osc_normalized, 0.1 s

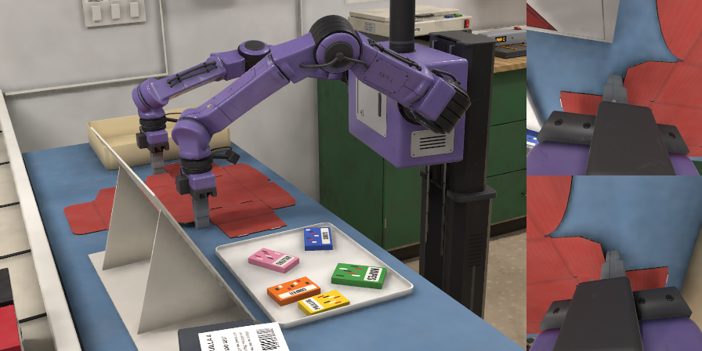R 655 -183 892, 0 1 -100, 17 -99 -1, 0. L 593 180 892, 0 -1 -100, 17 -99 1, 0. Base. Camera 749 1532 1481, -20 -92 -34, -97 23 -5

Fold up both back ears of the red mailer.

[-0.002, 0.017, 0.039, 0.135, 0.020, -0.001, 1.00, 0.003, -0.015, 0.045, -0.130, -0.009, 0.012, 1.00, 0.000, 0.000, 0.000]
